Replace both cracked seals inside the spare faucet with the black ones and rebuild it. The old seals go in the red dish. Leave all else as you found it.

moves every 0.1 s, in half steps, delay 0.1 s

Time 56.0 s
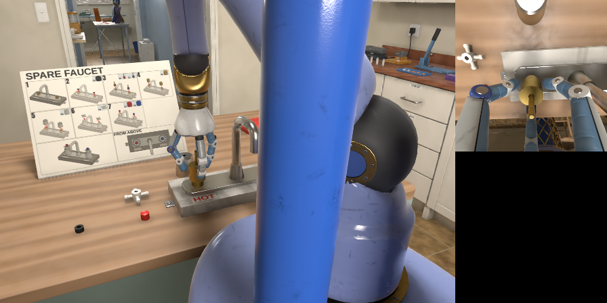C524 R484584430500600500592500461045t500469647i527515646m474516647e490468369

R500500500500564500500
R500500500500524500500
hold
hold
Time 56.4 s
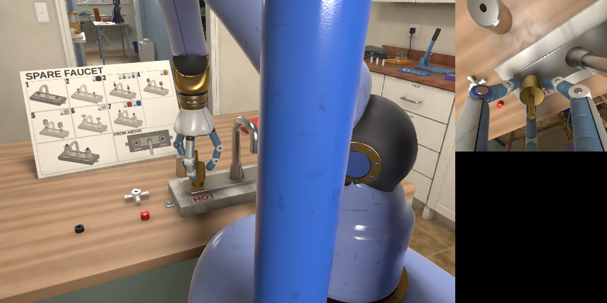C524 R484584430500600500577500436045t500469647i527515646m474516647e488470368

R500498500500498500500t500503500i498499500m503498500
R500498500500496500500t500505500i496498500m505497500
R500500500500494500500t500505500i496498500
R500500500500494500500t500505500i496498500m505497500
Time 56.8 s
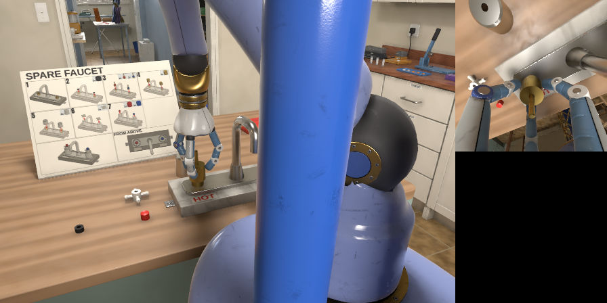C524 R483584430500600500579500438038t500474647i524513646m477514647e488469368

R502500501500496500500t500505500i496498500m505497500
R502500501500488500500t500503500i500501500m501499499
R500500500500452500500t500505498i494497498m508496497
R500500500500412500500t500509495i488493494m514493493
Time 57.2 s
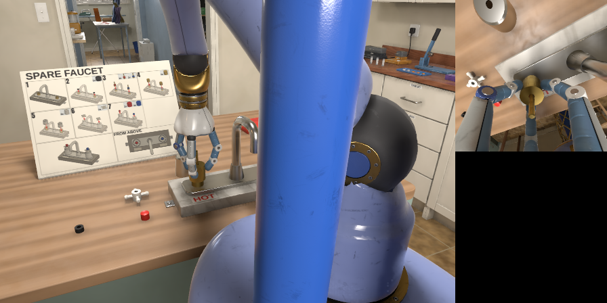C524 R483584430500600500588500452035t500476647i523514647m477512647e489469369

R502500501501392498500t500511495i484490493m518492492
R502498501501390498500t500512495i485489492m519492491
R501498503500390500500
R501498503500388500500i486490493
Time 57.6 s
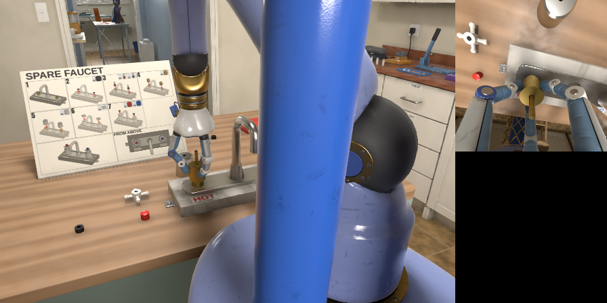C524 R484584430500600500595500530032t500477646i521513646m478511646e496466372

R501498503500388500500m519494491
R501498503500390500500
R501498503500388500500
R498498504500388500500
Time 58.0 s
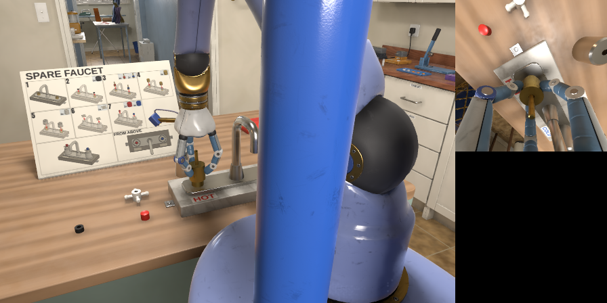C524 R484584430500600500543500590032t500477646i521512646m479511646e503464376

R498498504500388500500e520496513
R498498504500390500500
R498498504501390498500
R498498504500388500500i486490493m519495492
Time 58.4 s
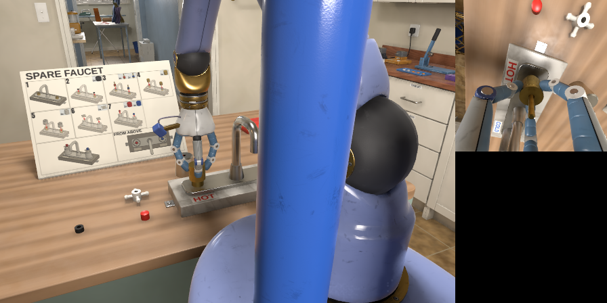C524 R484584430500600500463500593032t500476646i521512646m479511646e507463379

R499498502500388500500
R499498502500390500500
R497498501500390500500
R497500501500388500500
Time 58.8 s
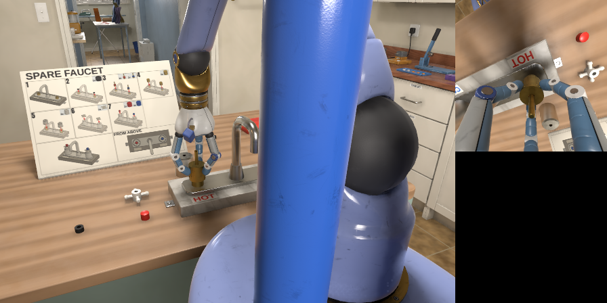C524 R484584430500600499407501536032t500477646i522511646m480512646e513463383

R497500501500388500500
R498498499500388500500
R500500500500388500500
R500500500500398500500
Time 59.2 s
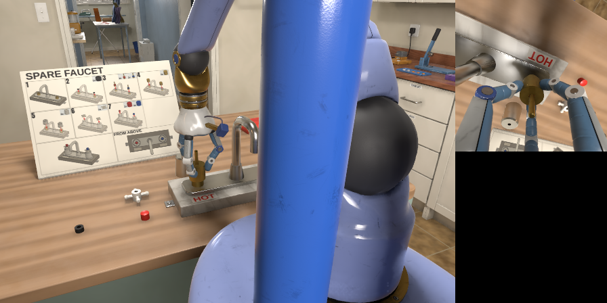C524 R484584430500600500411500455032t500477646i523511646m480512646e519463386

R500498500500436500500i484492493m516493493
R500500500502476501500
Rt500510496i486493494m514494494
R500500500500500500500t500508497i489494496m512496496
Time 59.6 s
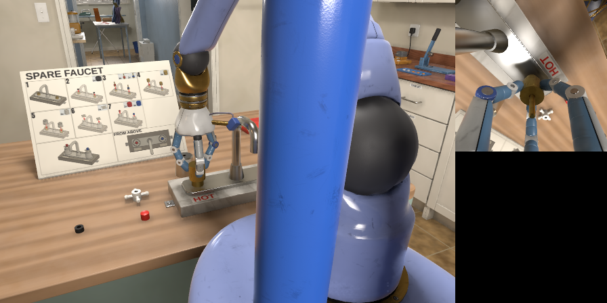C524 R484584430500600500427500431032t500477646i522512646m480512646e521464387

hold
hold
R500500500500504500500t500506498i491495497m509497497
R500500500500508500500t500502499i497498499m503499499
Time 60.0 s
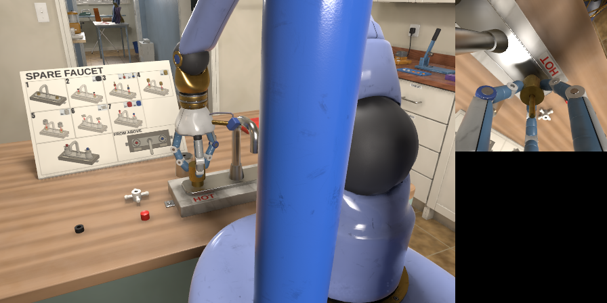C524 R484584430500600500427500432032t500477646i523512646m480513647e521464387

R500500500500510500500t500499500i500501500m499500500
R500500500500516500500t500499500i501501500m499500500
R500500500500552500500t500498500i501501500m498501500
R500500500499590502500t500498500i501501500m498501500
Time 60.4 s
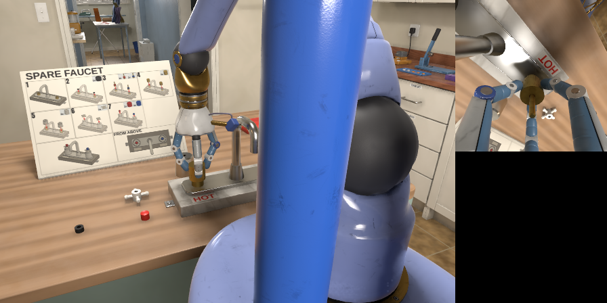C524 R484584430500600500415500448037t500475646i525513647m478514647e520463386

R498500499499608502500t500496500i503502500m496502500
R500500500500610500500m497501500
R500498500500610500500i501501500m497501500
R500498500500612500500t500499500
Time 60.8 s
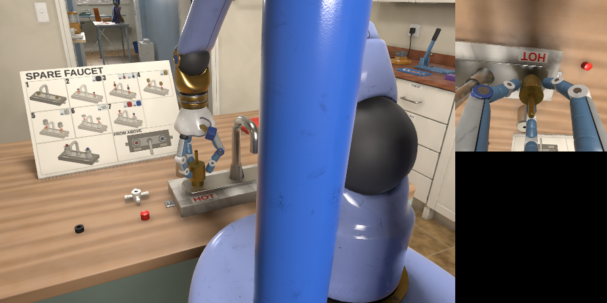C524 R484584430500600500403500526043t500471646i527515647m475515647e515463383

R501500498500612500500t500499500
R500500500500610500500t500499500i499500500
R500500500500610500500
R500500500500612500500i500501500
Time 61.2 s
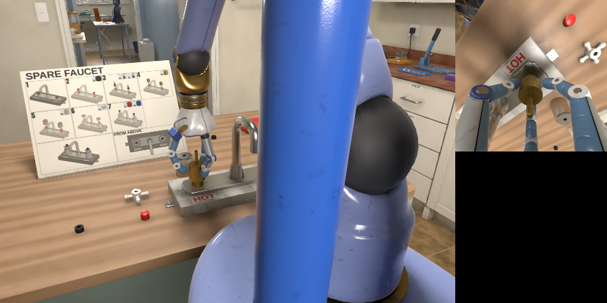C524 R484584430500600500454500589044t500470646i526515647m474515647e509463380

R500500500500612500500
R500500500502602501500e470504480
R500500500502564501500
R501498498500524500500
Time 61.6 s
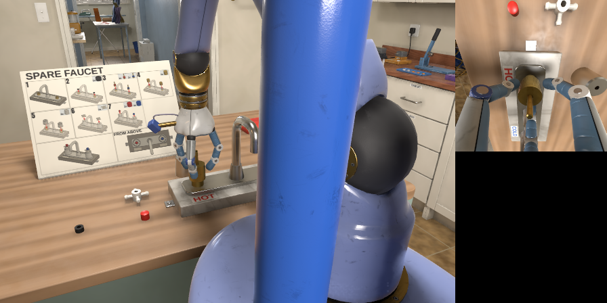C524 R483584430500600500521500598045t500470646i527515647m474515647e503464377

hold
hold
R500500500500496500500t500503500i497498500m503498500
R501500498t500505500i495497500m505497500
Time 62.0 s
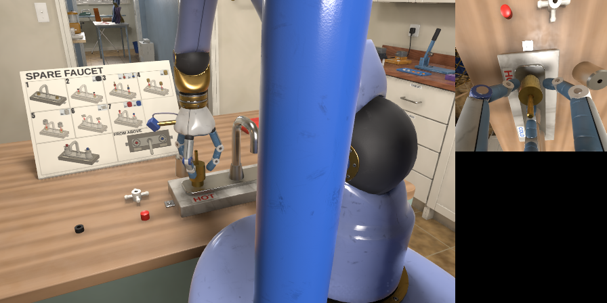C524 R484584430500600500522500597045t500470646i527515647m474515647e503464376

R502500496500496500500
R502500496500494500500t500505500i495497500m505497500
R501500498500494500500t500505500i495497500m505497500
R500500500500488500500t500502500i499500499m501499499
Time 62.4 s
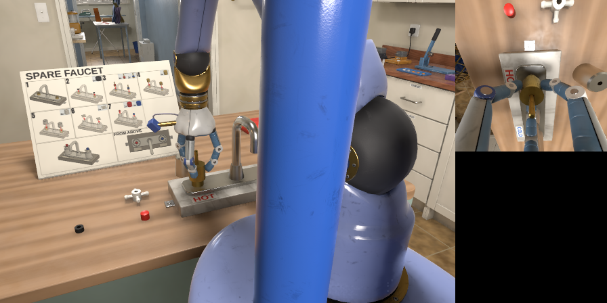C524 R484584430500600500518500598034t500476647i522513647m479513648e504463376

R500500500500456500500t500504498i493496497m507496497
R500500500500418500500t500509496i487491493m514492493
R502500501500400500500t500511495i485489493m518491492
R500500500500398500500t500512495i484489492m519491491
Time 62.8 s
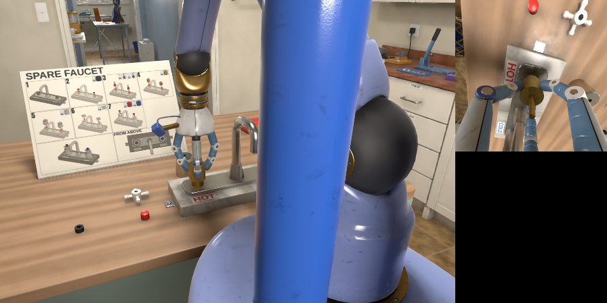C524 R484584430500600500468500595032t500477646i521513646m479511647e508463379

R500498500500398500500
R500498500500396500500
R501500498500396500500
R501500498501398498500
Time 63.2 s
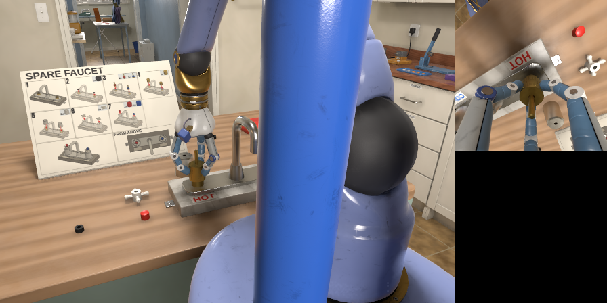C524 R484584430500600500411500546032t500477646i521513646m479512647e513463382

R501498498501398498500
R500498500498396499500
R500500500498398499500
R501500498500404500500
